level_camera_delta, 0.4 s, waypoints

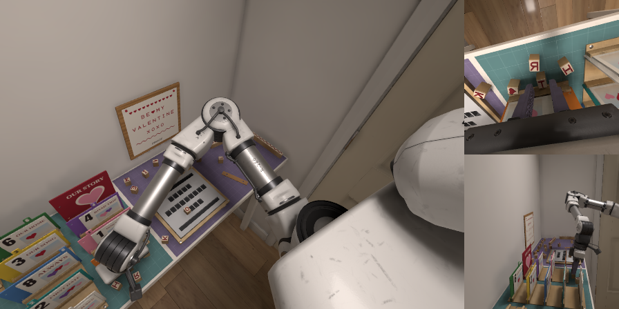R -194 736 197, -14 98 15, -69 1 -73, 28. Base. Camera 780, 10 75 65, 99 -14 0

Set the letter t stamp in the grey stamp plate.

R500518499500499500472 B500500500
